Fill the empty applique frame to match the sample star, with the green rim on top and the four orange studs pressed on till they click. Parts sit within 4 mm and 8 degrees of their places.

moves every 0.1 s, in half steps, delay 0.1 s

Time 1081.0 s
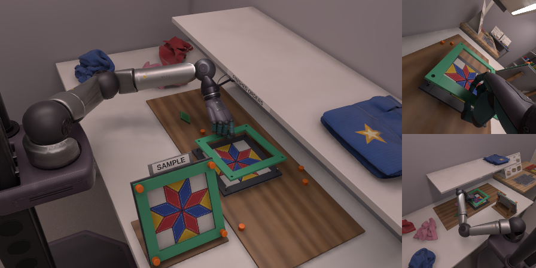C539 R534695489506599489545488412012t517528606i519565609m506545562r490542556l478541551e429667517

Re500500500
hold
hold
hold
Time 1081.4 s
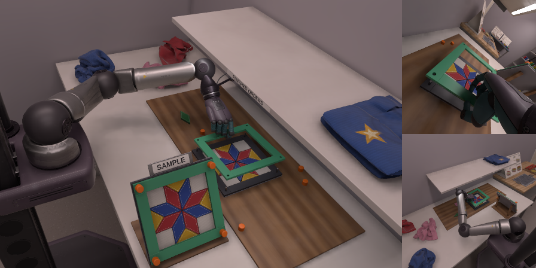C539 R533695489505599489545488412012t518528607i519565609m506545562r490543556l478541551e429666517

R499498496502500500500
R499500496504500501500
R499506496509500505500
R499516494511498506500
R499524494509498507500
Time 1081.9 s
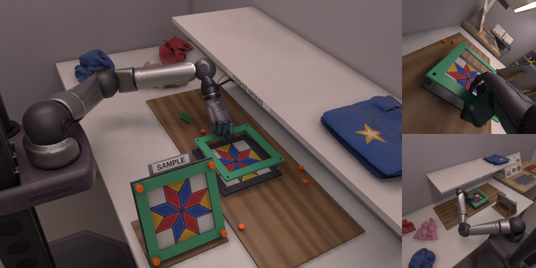C539 R533696489504600492546491411012t518528607i519565609m506545562r490543556l478541551e429665517

R499528494e504508497
R497526496502500502500e501516496
R498520498
R500512498
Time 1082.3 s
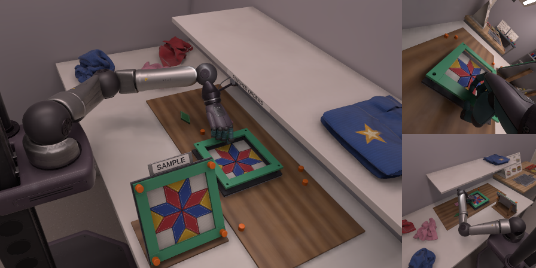C539 R533700489501600496546496412012t518528607i519565609m506545562r490543556l478541551e430666517

hold
hold
hold
R498500498t501511495i501487492
Rt501509496i501489493
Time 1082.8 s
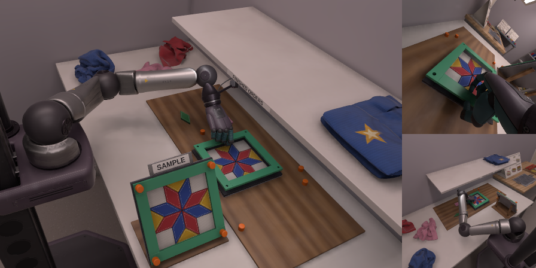C539 R533702489501600496546496411012t518528607i519565609m506545562r490543556l478541551e430667517

R499502496t501507497i501490495
R499502496t501506497i501491495
Rt501505498i501492496
Ri501493496
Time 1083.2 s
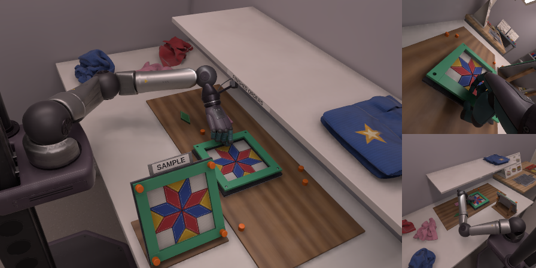C539 R533702489501600496546496412013t518528607i517565608m506545562r490543556l478541551e429667517

Rt500504498
hold
hold
Rt500503499i501494497
